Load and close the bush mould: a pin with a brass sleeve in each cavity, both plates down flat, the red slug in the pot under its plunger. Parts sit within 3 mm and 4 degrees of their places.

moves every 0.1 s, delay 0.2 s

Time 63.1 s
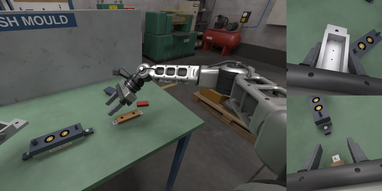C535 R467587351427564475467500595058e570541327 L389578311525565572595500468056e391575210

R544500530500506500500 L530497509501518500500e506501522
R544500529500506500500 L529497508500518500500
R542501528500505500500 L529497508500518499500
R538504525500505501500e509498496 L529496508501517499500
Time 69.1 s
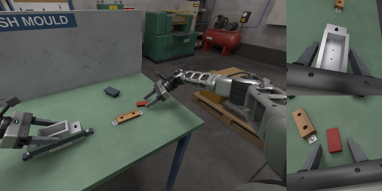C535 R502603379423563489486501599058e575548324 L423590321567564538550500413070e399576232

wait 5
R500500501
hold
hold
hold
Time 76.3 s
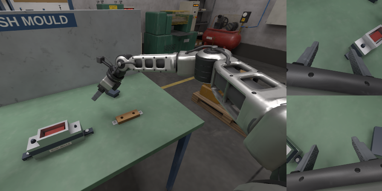C535 R448582374433572517524500597078e548532331 L378578305518564575597500477070e389574202

R516503536503514506500
R514507532502513505500
R510512529502512504500
R506516526503510503500
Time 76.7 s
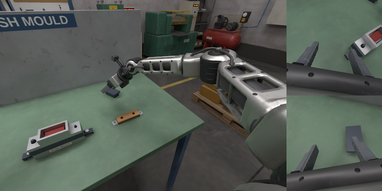C535 R455584390432564535546500589078e551533331 L378578305518564575597500477070e389574202

R502516518502506502500
R498513509
R498506503500501500500
R499502500
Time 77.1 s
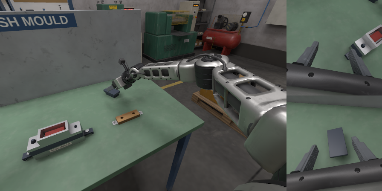C535 R457591400434560545557500582078e547538331 L378578305518564575597500477070e389574202

hold
hold
R497505503
R493510505
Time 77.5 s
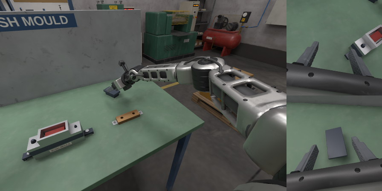C535 R457592400435561545557500582078e546538331 L378578305518564575597500477070e389574202

R489515507501500500500
R488516508
R490515507
R493511505
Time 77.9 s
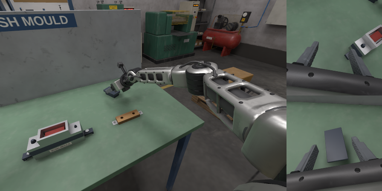C535 R453597403435560546557500582078e539544330 L378578305518564575597500477070e389574202

R496506502
hold
hold
R500500501500500500460
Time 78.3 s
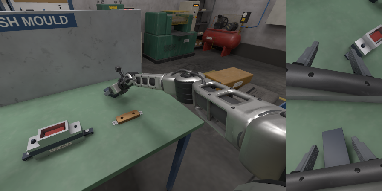C535 R451601404435560546557499582078e534548329 L378578305518564575597500477070e389574202

R500500501500500500460
R500500500500500500460
R500500500500500500490
R500500500500500500490
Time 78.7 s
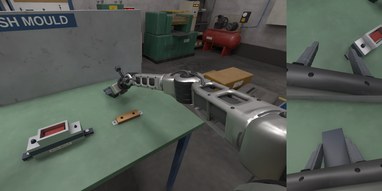C535 R451601405435560546557499582049e534548329 L378578305518564575597500477070e389574202

R500500500500500500490
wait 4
R499494498500499500500
R498487495500498500500
R495474489500496501500
R492462482501493501500
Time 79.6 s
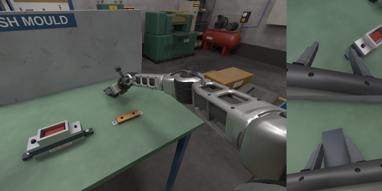C535 R451600403435561545556500583050e535546329 L378578305518564575597500477070e389574202

R490455475501490501500
R488455470500489501500
R485461464500487501500
R482469458501484501500
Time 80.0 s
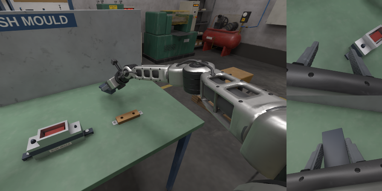C535 R447585395429561537546500589050e543537331 L378578305518564575597500477070e389574202

R481479455501482501500
R481486453500482501500
R482493453500482501500
R482495453500482501500
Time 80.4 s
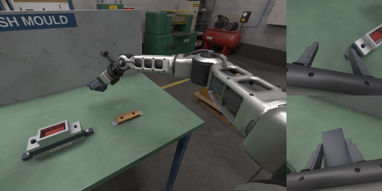C535 R440575376423561519523500597050e545535331 L378578305518564575597500477070e389574202

R482496453500482501500e492503500
R482497452500483501500e489503500
R483497453500483501500e489506499
R484497453500482501500e485506499
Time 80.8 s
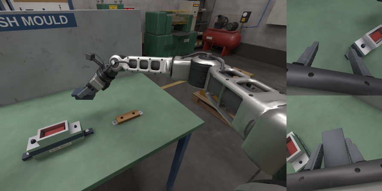C535 R431574353421561494493500600050e542537331 L378578305518564575597500477070e389574202

R484498454500482501500e483506498
R484498454500483501500e482506497
R486498458500485500500e481503497
R489499464500487500500e482504497
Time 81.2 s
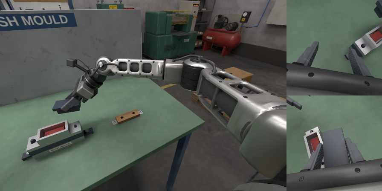C535 R424574335424560475469500595050e535539330 L378578305518564575597500477070e389574202

R492502474500490501500e486505497
R495504482499493501500e491506497
R498504491e496505498
R499502498500499501500e498501500
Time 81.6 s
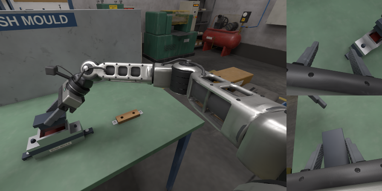C535 R419575320430560462452500588050e528541328 L378578305518564575597500477070e389574202

R501501500e501502500
R501501500e500502500
hold
hold
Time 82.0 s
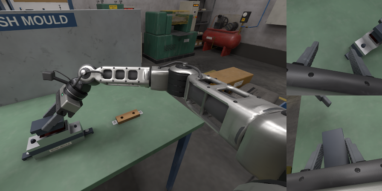C535 R419578319431560460450500587050e528543328 L378578305518564575597500477070e389574202

hold
hold
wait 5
R501500500500500500500
R501503500500500499500
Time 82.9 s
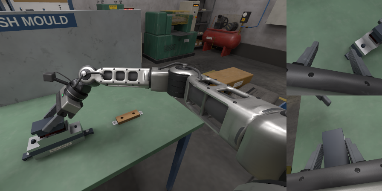C535 R419578319431560460450500587050e528542328 L378578305518564575597500477070e389574202

R501505499
R501506499
R501507500
R501508500
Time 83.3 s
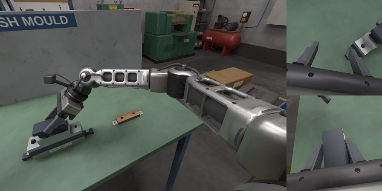C535 R419581319431561461450500587050e527544328 L378578305518564575597500477070e389574202

hold
R501499499
hold
hold
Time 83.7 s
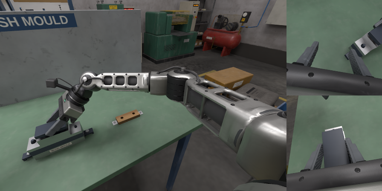C535 R419583319431561461450500587050e527545327 L378578305518564575597500477070e389574202

R500500499499500500514
hold
hold
R501502501
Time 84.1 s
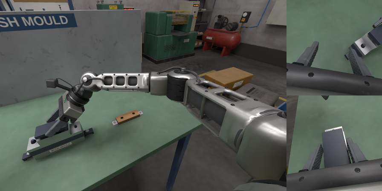C535 R418583319431560460450500587064e527545328 L378578305518564575597500477070e389574202

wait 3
L500500500
hold
R500501500
hold
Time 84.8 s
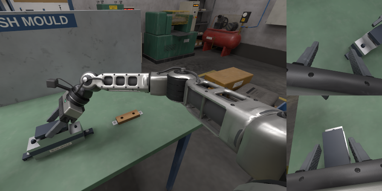C535 R419583319431560460450501587064e527545328 L378578305518564575597500477070e389574202

hold
hold
R503494502
R507487504500500500540
R513477508500500500540
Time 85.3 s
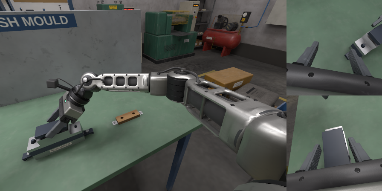C535 R419583319431560460450501587064e528545328 L378578305518564575597500477070e389574202

R518468510500500500540
R522464512500500500510
R522467512
R516476510
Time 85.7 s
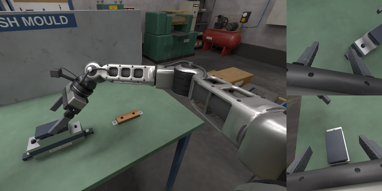C535 R425572323431560461451500587109e535539330 L378578305518564575597500477070e389574202

R509485506
R504493502
hold
R500500500
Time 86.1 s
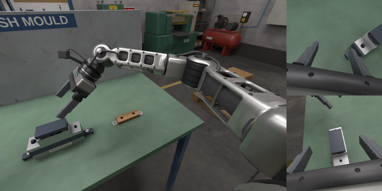C535 R431562327431560460451500587109e539536331 L378578305518564575597500477070e389574202

hold
hold
hold
hold
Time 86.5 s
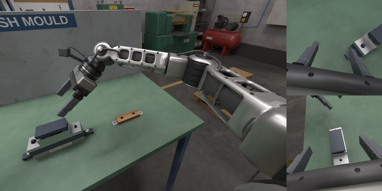C535 R432562327431560460450501587109e539535331 L378578305518564575597500477070e389574202

hold
hold
hold
hold
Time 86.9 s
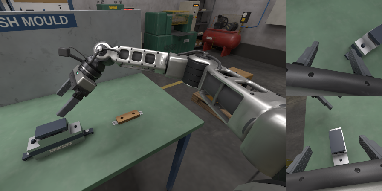C535 R432562327431560460450501587109e539536331 L378578305518564575597500477070e389574202

done
